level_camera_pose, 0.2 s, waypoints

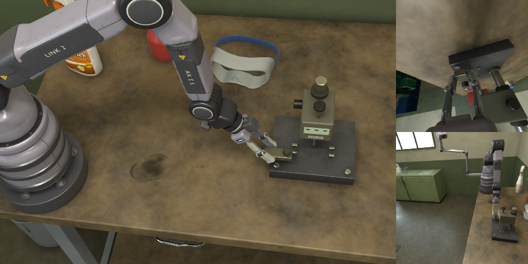R 61 994 628, 61 79 -10, 17 -1 98, 23. Camera 1068, -7 82 56, 100 9 0
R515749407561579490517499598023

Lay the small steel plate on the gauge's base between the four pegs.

R527750404561578490518499598000
